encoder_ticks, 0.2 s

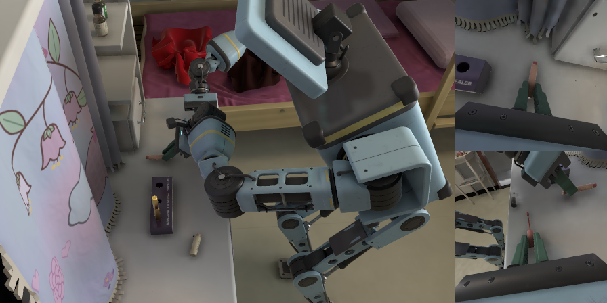R joints 52 73 -44 109 -53 53 -84, 410 -263 768, 4 84 -55, 100 -5 -1, 12. L joints 105 -10 -97 82 -148 84 92, 531 -153 781, 66 -6 -75, -9 -100 0, 13. Torso joints 342. Base. Camera 483 800 1805, -10 -67 -73, -99 13 2
2642,2884,1548,3290,1444,2655,1093,12,3237,1938,950,2980,365,3008,3099,13,342,0,0,2048

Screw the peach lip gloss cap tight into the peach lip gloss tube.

2648,2901,1560,3303,1460,2665,1104,0,3265,1987,1001,3020,492,2943,2932,0,342,0,0,2048
